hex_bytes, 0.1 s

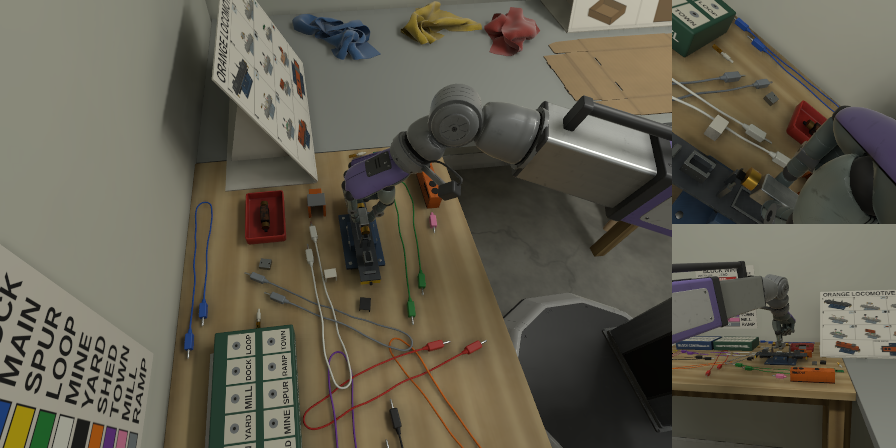R 51 546 384, 0 100 0, -100 0 -8, 0, tips 15 37 122, 16 62 122, 7 32 71, -8 28 65, -17 31 56. Base. Camera 625, 0 83 56, 100 0 0

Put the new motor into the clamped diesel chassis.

8017FE853800800800FFF800800800800800800800800800800800800800800800800800800
